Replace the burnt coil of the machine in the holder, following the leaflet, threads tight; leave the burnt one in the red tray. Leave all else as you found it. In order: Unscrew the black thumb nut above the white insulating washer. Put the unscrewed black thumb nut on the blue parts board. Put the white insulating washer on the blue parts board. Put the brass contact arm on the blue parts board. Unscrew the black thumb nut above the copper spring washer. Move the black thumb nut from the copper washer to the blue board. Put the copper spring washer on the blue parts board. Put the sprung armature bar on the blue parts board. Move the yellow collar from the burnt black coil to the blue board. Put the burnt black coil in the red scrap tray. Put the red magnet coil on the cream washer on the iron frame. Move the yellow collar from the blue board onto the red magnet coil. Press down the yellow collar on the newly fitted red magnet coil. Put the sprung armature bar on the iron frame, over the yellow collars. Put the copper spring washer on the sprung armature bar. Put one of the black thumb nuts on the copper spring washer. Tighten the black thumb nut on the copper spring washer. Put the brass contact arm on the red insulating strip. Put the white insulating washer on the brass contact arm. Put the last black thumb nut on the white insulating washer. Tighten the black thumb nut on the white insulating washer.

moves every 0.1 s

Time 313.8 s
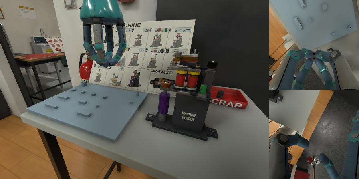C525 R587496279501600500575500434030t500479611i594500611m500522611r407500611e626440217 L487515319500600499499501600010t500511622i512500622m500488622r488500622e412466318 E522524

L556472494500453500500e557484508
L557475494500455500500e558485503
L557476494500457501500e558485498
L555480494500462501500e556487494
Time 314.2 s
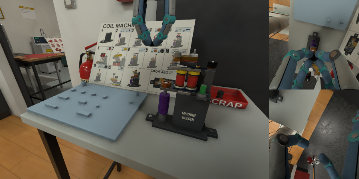C525 R587496279501600500575500434030t500479611i594500611m500522611r407500611e626440217 L512505317499600499437500578010t500511622i512500622m500488622r489500622e438459319 E522524

L551485494501469500500
L543492495501477499500
L535499496500484499500
L521507498500490500500
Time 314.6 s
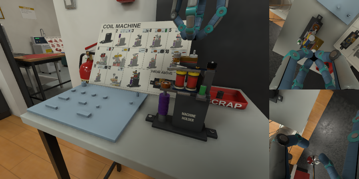C525 R587497278501600500575500434030t500479611i594500611m500522611r407500611e626440217 L528503316500600500417500556010t500511622i512500622m500488622r489500622e457456315 E522524

L509511498501495500500
L502508499
hold
hold
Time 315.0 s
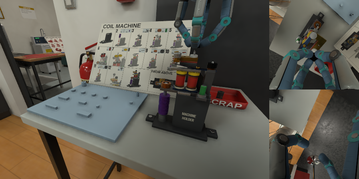C525 R587497278500600500575500434030t500479611i594500611m500522611r407500611e626440217 L531506315500600500415500552010t500511622i512500622m500488622r489500622e460458315 E522524

hold
hold
L499499500
L500501500
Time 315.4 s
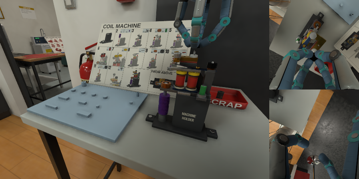C525 R587497278500600500575500434030t500479611i594500611m500522611r407500611e626440217 L531506316500600500415500552010t500511622i512500622m500488622r489500622e460458315 E522524

L500503500t500492496m500510495
L500503499
L499503499
L499503499
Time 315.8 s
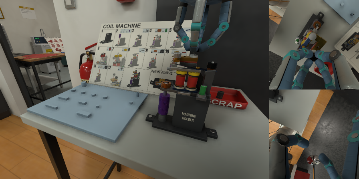C525 R587497278500600500575500434030t500479611i594500611m500522611r407500611e626440217 L531508316500600500415500552010t500511622i512500622m500488622r489500622e460459315 E522524

L499503499
L500503499
L500504500
L499503500
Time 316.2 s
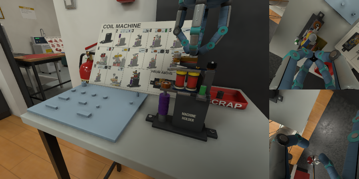C525 R587497278500600500575500434030t500479611i594500611m500522611r407500611e626440217 L531510316500600500415500552010t500511622i512500622m500488622r489500622e460460315 E522524

L499498499
hold
hold
hold
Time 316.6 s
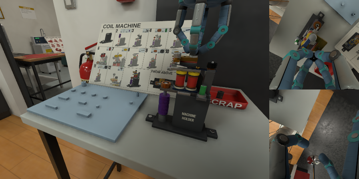C525 R587497278500600500575500434030t500479611i594500611m500522611r407500611e626440217 L531509316500600500415500552010t500511622i512500622m500488622r488500622e459459315 E522524

hold
hold
L500499500500522500500t500491495i486500493m500513494r513500494
L500499499500544499500i485500492m500514493r514500493
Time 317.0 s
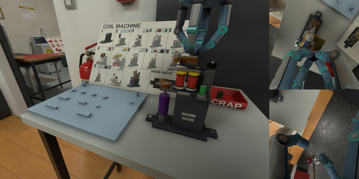C525 R587497278500600500575500434030t500479611i594500611m500522611r407500611e626440217 L531509316500600500429500570010t500511622i512500622m500488622r489500622e460460315 E522524

L500499499500553499500
L500499499500554500500t500490494r514500492
L500499499500554500500
L500499499500553499500
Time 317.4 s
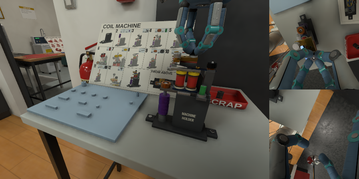C525 R587497278500600500575500434030t500479611i594500611m500522611r407500611e626440217 L531509316500600500501500600009t500511622i512500622m500488622r489500622e460462315 E522524

L500499498500553499500
L500499498501553500500
L500499498500554500500
L500499498500554499500
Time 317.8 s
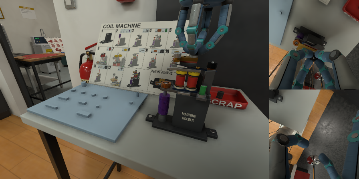C525 R587497278500600500575500434030t500479611i594500611m500522611r407500611e626440217 L531510316500600500573500568009t500511622i512500622m500488622r489500622e460464316 E522524

L500499498500554499500
L500499498500553499500
L500499498500553499500
L500499498500554499500
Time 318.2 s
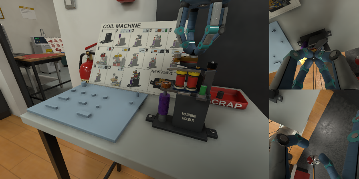C525 R587497278500600500575500434030t500479611i594500611m500522611r407500611e626440217 L531510315500600500600500505009t500511622i512500622m500488622r489500622e460465316 E522524

L500499498500554500500
L500499498501554500500
L499499498500553499500
L499499498500554499500
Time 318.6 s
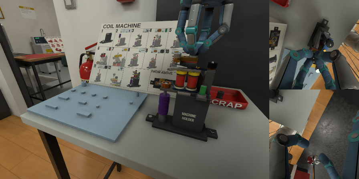C525 R587497278500600500575500434030t500479611i594500611m500522611r407500611e626440217 L531510315500600500565500424009t500511622i512500622m500488622r489500622e460466316 E522524

L499499498500554499500
L499499498500553500500
L499499499500553500500t500491495i485500491m500515492
L499499499500554499500
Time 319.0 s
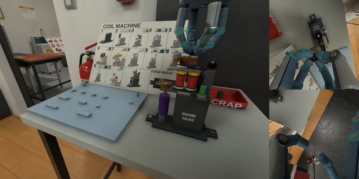C525 R587497278500600500575500434030t500479611i594500611m500522611r407500611e626440217 L531510315500600500490500401009t500511622i512500622m500488622r489500622e460467316 E522524

L499499499500554499500
L499499499500553500500
L500499499500553500500
L499499499500554499500
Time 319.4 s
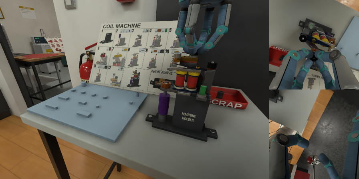C525 R587497278500600500575500434030t500479611i594500611m500522611r407500611e626440217 L531510315500600500421500439009t500511622i511500622m500488622r488500622e460468316 E522524

L499499499500553499500
L500499499501550500500
L500499499501531500500
L500499499500511500500
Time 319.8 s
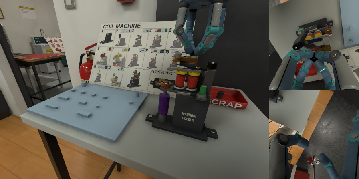C525 R587497278500600500575500434030t500479611i594500611m500522611r407500611e626440217 L531510316500600500400500492009t500511622i511500622m500488622r489500622e460469316 E522524

hold
hold
L499499499500496500500t500493496i489500494m500511494r511500494
L499499499500489500500t500498499i496500498m500504498r504500498
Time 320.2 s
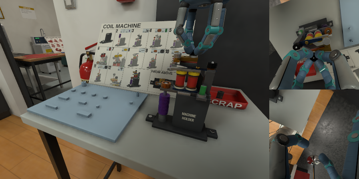C525 R587497278500600500575500434030t500479611i594500611m500522611r407500611e626440217 L531510316500600500401500488010t500511622i512500622m500488622r488500622e460469316 E522524

L500499499500473500500t500501500i501500500m500499500r499500500
L500499499500457500500t500502500i502500500m500498500r498500500
L500499499500450501500t500503500i503500500m500497500r497500500
L500499499500448501500
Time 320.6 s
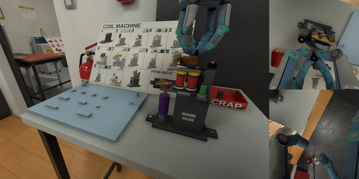C525 R587497278500600500575500434030t500479611i594500611m500522611r407500611e626440217 L531510315500600500421500438015t500514622i514500622m500485623r486500623e461468316 E522524

L500499499500449500500m500498500
L499499499500449500500
L499498499500448500500t500502500i502500500r498500500
L500498499500448500500m500499500
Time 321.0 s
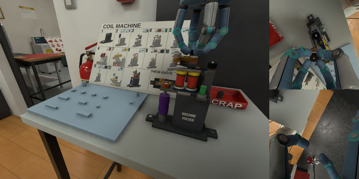C525 R587497278500600500575500434030t500479611i594500611m500522611r407500611e626440217 L531510315500600500497500400019t500516622i516500622m500484623r484500622e460467316 E522524

L500498499500448500500t500502501i502500501
L499498499500449501500m500499501r499500501
L499499499500448501500
L500499499500448500500t500501500
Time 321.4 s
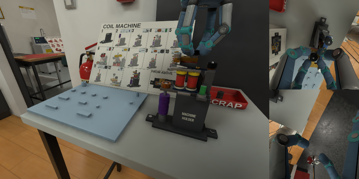C525 R587497278500600500575500434030t500479611i594500611m500522611r407500611e626440217 L531510315500600500569500427021t500517623i518500623m500482623r483500623e460466316 E522524

L500498500500448500500e501500500
L499498500500449500500
L500499499500449500500
L500498499500448501500
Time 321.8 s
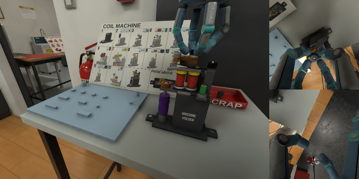C525 R587497278500600500575500434030t500479611i594500611m500522611r407500611e626440217 L531510315500600500600500496022t500518623i518500623m500482624r483500623e460465316 E522524

L500499499500448501500
L499499498500448500500
L499498499500448500500
L499498499500448501500
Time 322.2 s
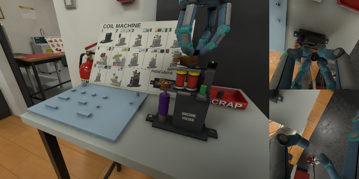C525 R587496279500600500575500434030t500479611i594500611m500522611r407500611e626440217 L531510315500600500580500560022t500518623i518500623m500482624r483500623e460464316 E522524

L500498499500448501500
L500499499500449500500
L500499499500449500500
L499498499500448501500
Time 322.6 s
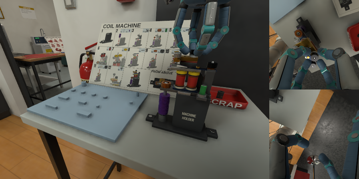C525 R587496278500600500575500434030t500479611i594500611m500522611r407500611e626440217 L531510315500600500504500600022t500518623i518500623m500482624r483500623e460462315 E522524

L500498499500448501500
L500498499500448500500
L499499499500448500500e500498500
L499499500500448500500
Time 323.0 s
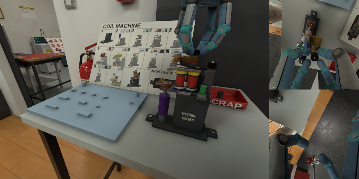C525 R587497278500600500575500434030t500479611i594500611m500522611r407500611e626440217 L531510315500600500433500574022t500518623i518500623m500482624r483500623e460460315 E522524

L500499500500448501500
L500498499500452501500
L500498498500470500500
hold
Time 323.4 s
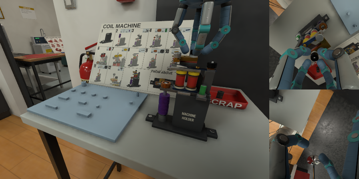C525 R587497278500600500575500434030t500479611i594500611m500522611r407500611e626440217 L531509315500600500404500527022t500518623i518500623m500482624r483500623e460458315 E522524

hold
L499499500500500500500
Lt500496500i495500500m500505500r505500500
L500499499500501500500t500495500m500506500r506500500
L500498499500502500500t500495500i494500500
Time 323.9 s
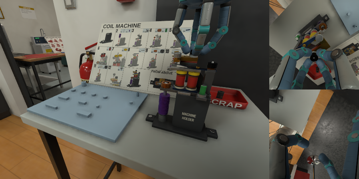C525 R587497278500600500575500434030t500479611i594500611m500522611r407500611e626440217 L531510315500600500404500527016t500515623i515500624m500485624r485500624e460458315 E522524

L500498499500504500500t500499500i497500499m500503499r503500499
L499499499500508500500t500496498i493500496m500508496r508500496
L499499499500515500500t500493496i488500493m500512493r512500493
L499498499500524500500t500493496m500513493r513500493
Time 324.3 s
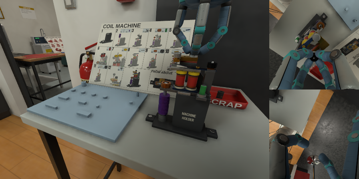C525 R587497278500600500575500434030t500479611i594500611m500522611r407500611e626440217 L531510315500600500410500544010t500512622i512500622m500488623r488500623e460459315 E522524

L499498499500536499500
L499498499500547499500i489500494
L499497499501552499500t500494497
L499498499501554499500t500493497i488500494m500513493r514500493
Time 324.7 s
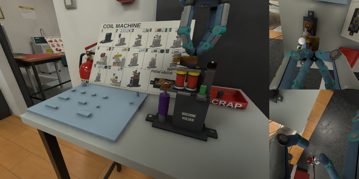C525 R587497278500600500575500434030t500479611i594500611m500522611r407500611e626440217 L531510315500600500461500592010t500512622i512500622m500488623r488500623e459461315 E522524

L499498499500554500500t500492496i486500493m500515492r515500492
L499497499500553500500i485500492m500516491r516500491
L499497500500553499500
L499498500501553499500
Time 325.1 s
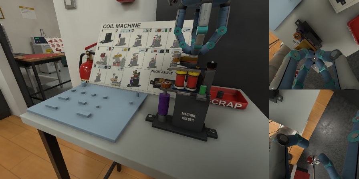C525 R587497278500600500575500434030t500479611i594500611m500522611r407500611e626440217 L531510316500600500539500592010t500512622i511500622m500489623r488500623e460463316 E522524

L499498500501554499500
L500497500500554500500
L500497500500554500500
L500498500500554499500
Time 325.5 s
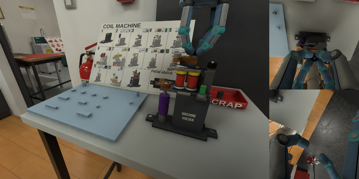C525 R587497278500600500575500434030t500479611i594500611m500522611r407500611e626440217 L531510316500600500594500535010t500512622i511500622m500489623r488500623e460464316 E522524

L500497500500553499500
L500497500500554499500
L500498500501554499500
L500497499501554499500
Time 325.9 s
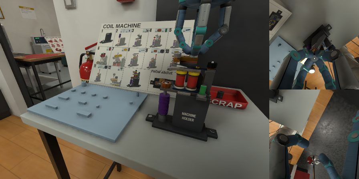C525 R587497278500600500575500434030t500479611i594500611m500522611r407500611e626440217 L531510316500600500590500456010t500512622i511500622m500489623r488500623e460466316 E522524

L500497499500554499500
L500497499500553499500
L500497499500554499500
L500497499500554500500
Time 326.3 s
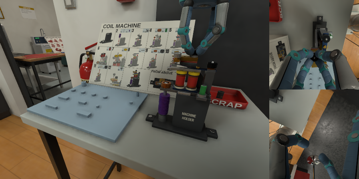C525 R587497278500600500575500434030t500479611i594500611m500522611r407500611e626440217 L531510316500600500540500408010t500512622i511500622m500489623r488500623e460467316 E522524

L500497499500554500500
L500497499500554499500
L500497499500553499500
L500497498500554499500
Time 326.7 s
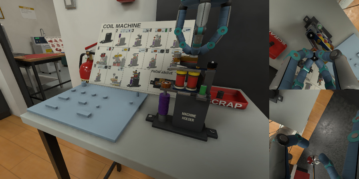C525 R587497278500600500575500434030t500479611i594500611m500522611r407500611e626440217 L531510316500600500452500412010t500512622i511500623m500489623r488500623e461468316 E522524

L500497498501554499500
L500497498501553499500
L499497498500554500500
L499497499500550500500
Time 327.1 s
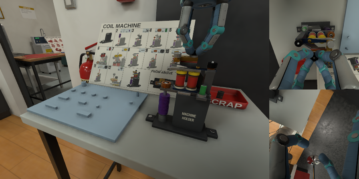C525 R587497278500600500575500434030t500479611i594500611m500522611r407500611e626440217 L531510315500600500403500474010t500512622i511500623m500489623r488500623e460468316 E522524

L499497499500531500500
L499497499500511500500
L499497499500502500500
hold
